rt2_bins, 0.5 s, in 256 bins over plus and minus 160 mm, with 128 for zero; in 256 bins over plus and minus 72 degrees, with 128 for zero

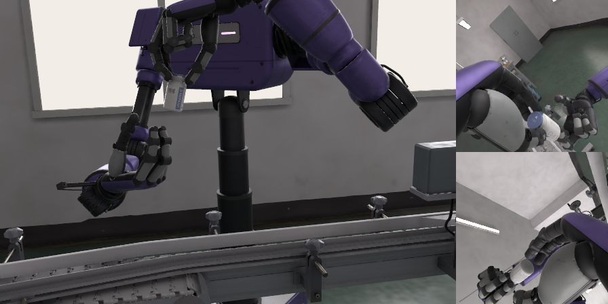R 659 158 1182, -16 30 94, 11 95 -29, 76, tips 26 31 218, 41 133 219, 11 133 219, -17 70 115, -37 69 104. L 619 259 1326, 18 -18 -97, -47 85 -25, 30, tips 26 -53 218, 41 -111 220, 10 -109 219, -18 -75 98, -39 -73 89. Camera 1556 1073 1391, -79 -57 -22, -57 82 -3

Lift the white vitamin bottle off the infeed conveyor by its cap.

0 128 128 128 128 128 128 139 128 128 128 128 128 128 128 128 128 128 128 128 128 128 128 145 83 96 124 125 106 231 128 128 128 128 128 128 128 128 128 128 128 128 128 128 128
